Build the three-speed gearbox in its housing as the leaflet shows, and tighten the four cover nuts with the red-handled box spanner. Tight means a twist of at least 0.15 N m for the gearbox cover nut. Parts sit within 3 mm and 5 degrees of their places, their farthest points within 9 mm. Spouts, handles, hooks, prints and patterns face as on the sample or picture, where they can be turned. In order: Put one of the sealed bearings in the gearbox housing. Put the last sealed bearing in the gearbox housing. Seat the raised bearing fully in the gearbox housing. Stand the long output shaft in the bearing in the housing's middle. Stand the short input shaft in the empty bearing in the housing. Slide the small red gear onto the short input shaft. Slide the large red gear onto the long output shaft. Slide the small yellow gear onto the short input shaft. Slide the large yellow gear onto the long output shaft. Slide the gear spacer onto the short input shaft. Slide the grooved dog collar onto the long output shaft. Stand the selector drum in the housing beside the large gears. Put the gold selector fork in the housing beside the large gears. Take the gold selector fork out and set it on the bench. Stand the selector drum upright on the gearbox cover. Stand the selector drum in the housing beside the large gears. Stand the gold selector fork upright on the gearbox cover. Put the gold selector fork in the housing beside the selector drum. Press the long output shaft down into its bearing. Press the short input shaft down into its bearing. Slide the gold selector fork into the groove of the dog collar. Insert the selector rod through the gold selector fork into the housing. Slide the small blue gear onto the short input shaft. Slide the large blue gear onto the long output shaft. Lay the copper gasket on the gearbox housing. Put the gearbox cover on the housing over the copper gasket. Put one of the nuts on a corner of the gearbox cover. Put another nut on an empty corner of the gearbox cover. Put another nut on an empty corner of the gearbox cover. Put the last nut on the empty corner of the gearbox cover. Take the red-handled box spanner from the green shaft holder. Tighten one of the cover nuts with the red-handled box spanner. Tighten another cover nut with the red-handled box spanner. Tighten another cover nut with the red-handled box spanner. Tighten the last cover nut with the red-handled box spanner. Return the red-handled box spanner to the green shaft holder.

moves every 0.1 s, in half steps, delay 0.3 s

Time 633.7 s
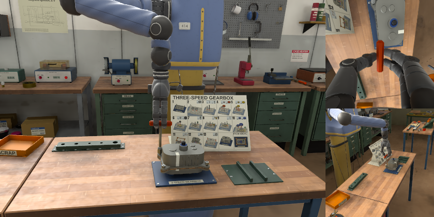C518 R502588475502600496498496400012t500483676i515517678m485518677e408471526

R502496503498432501500e498486501
R503496501500414500500
R501498502500406500500
R501498502500406500500e506486498
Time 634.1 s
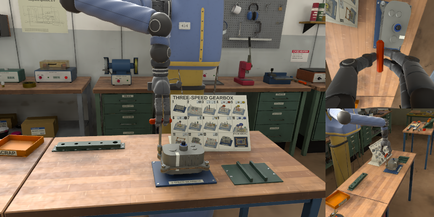C518 R502586475503600496526495403012t500483676i515517678m485518677e408468526

R501496502500406500500
R504494502500404500500e513478494
R504494502500406500500
R502496503498406501500
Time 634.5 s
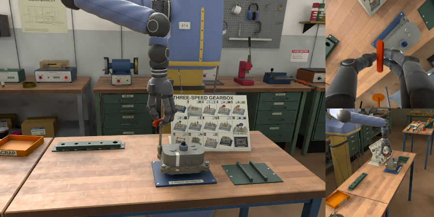C518 R502586474505600499582495443012t500483676i515517678m485518677e408465526

R501498502498404501500e518482491
R503494501500404500500
R503494501500404500500
R502498503501402502500e527474487
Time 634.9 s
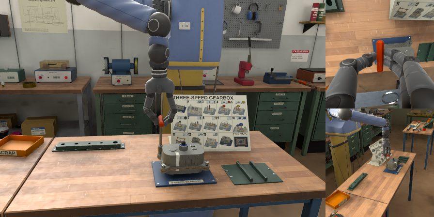C518 R502586475505600502599495510012t500483676i515517678m485518677e410461525

R502496503498400501500
R504494502498400501500
R502496503500402500500e527472490
R504496502500400500500
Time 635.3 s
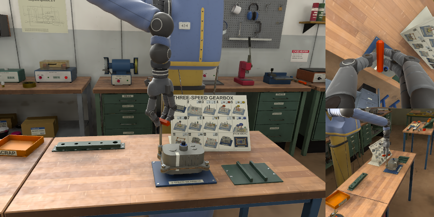C518 R502586474502600505567494574012t500483676i515517678m485518677e415455523

R504496502498402501500
R504496502498400501500e526472493
R502496503500398500500
R502496503500398500500e526470495
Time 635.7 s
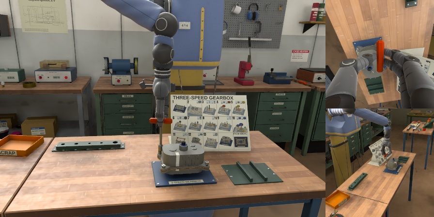C518 R502586474499600505499495600012t500483676i515517678m485518677e421448521

R502496503498396501500
R502494503498396501500
R500496504500400500500e519472500
R504496502500400500500
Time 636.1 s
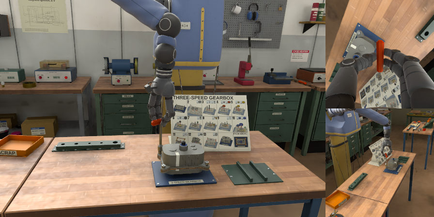C518 R502586474496600503430495572012t500483676i515517678m485518677e426441520

R504496502500400500500
R501496502500400500500
R499498503500412500500
R502498503500434500500e482518502
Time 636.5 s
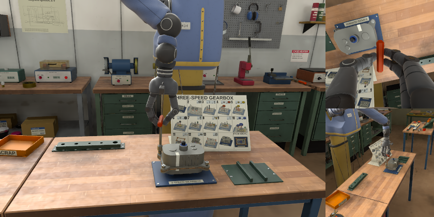C518 R502586475495600499400495505012t500483676i515517678m485518677e430434520

R502500503500460500500e465544501
R499508503500482500500e473546499
R501510502e486532497
Re493520497
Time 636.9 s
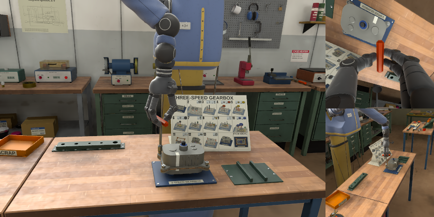C518 R502586475497600497414496449012t500483676i515517678m485518677e430432521

hold
R503496505498500501500
R502496503
R501496502
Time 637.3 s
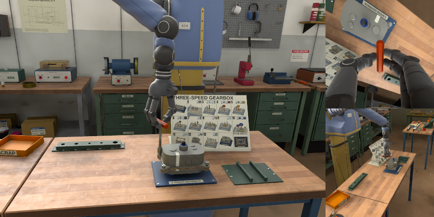C518 R502588474497600497416496446012t500483676i515517678m485518677e426438520

R501498502500510500500e490522499
R501500502500534500500e476548499
R501500502500560500500
R501498502500582500500
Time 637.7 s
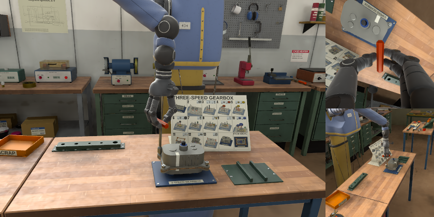C518 R502588474497600496416495446012t500483676i515517678m485518677e426438520

R502498503500594500500
R502498503500600500500
R504498502500600500500e500530496
R503496501500600500500
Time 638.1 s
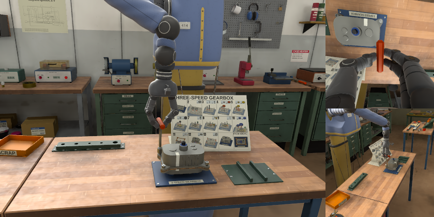C518 R502588474496600498400496492012t500483676i515517678m485518677e423446520

R501496502500596500500
R502498503500594500500e499516498
R502498503500596500500
R503496501500600500500e489524502
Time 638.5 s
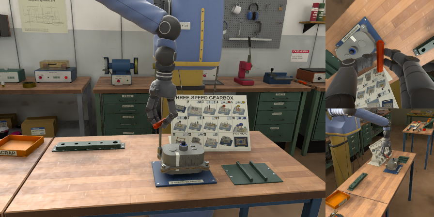C518 R502588474496600502421496561012t500483677i515517678m485518677e421452520

R501496502502600499500
R501496502502598499500
R500498504500598500500e479528509
R502498503500598500500
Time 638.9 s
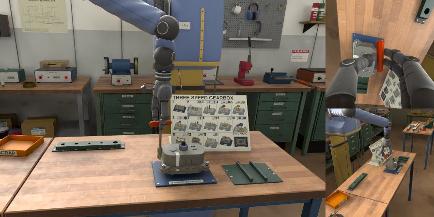C518 R502588474498600505482495598012t500483677i515517678m485518677e419456520

R502496503500596500500
R502496503500598500500e482532509
R501496502500598500500
R501496502502598499500e479528511
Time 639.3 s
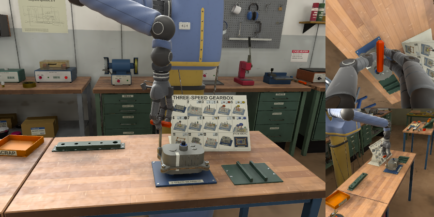C518 R502588474502600505553495585012t500483676i515517678m485518677e415462522

R502498503502598499500
R502496503500598500500
R502498503500596500500e484520508
R502498503500594500500
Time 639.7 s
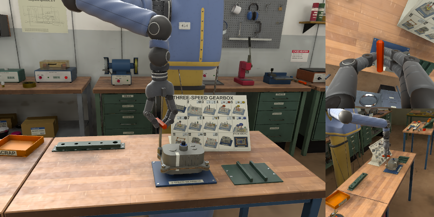C518 R502588474505600504596494528012t500483676i515517678m485518677e410467524

R502496503500592500500
R502498503500594500500e492520505
R502496503498594501500
R502496503498596501500
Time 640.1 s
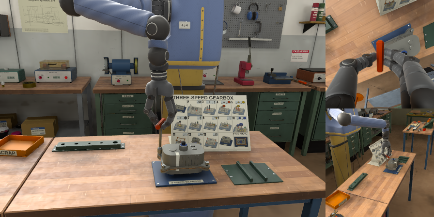C518 R502588474506600501590495457012t500483676i515517678m485518677e408472526

R502496503500594500500e500516500
R504496502500584500500
R504496502498572501500e511464491
R502496503498546501500
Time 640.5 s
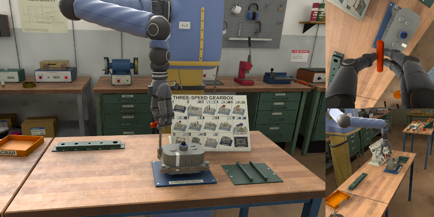C518 R502588474504600497541495409012t500483676i515517678m485518677e406476527

R504494502500520500500
hold
hold
R499488503498490501500
